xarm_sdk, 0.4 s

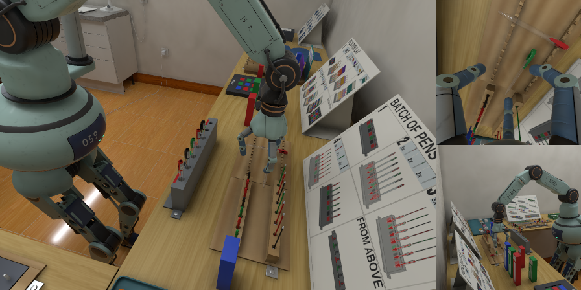R 575 57 839, 1 0 -100, 99 -12 1, 84, tips 0 -52 146, 42 25 146, -43 25 146. Base. Camera 548 -459 1270, -15 77 -62, 97 24 6
arm.set_servo_cartesian([575.2, 57.4, 838.8, 179.6, 0.0, 82.9])
arm.set_gripper_position(503)
arm.move_thumb(0.0, -51.8, 146.3)
arm.move_index(42.4, 24.5, 146.0)
arm.move_middle(-42.6, 24.7, 146.3)
base.move(0.0, 0.0, 0.0)

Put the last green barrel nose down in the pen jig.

arm.set_servo_cartesian([581.9, 62.1, 842.2, 179.6, 0.0, 85.9])
arm.set_gripper_position(299)
arm.move_thumb(0.0, -38.2, 139.8)
arm.move_index(24.2, 14.0, 132.4)
arm.move_middle(-24.6, 13.9, 132.4)
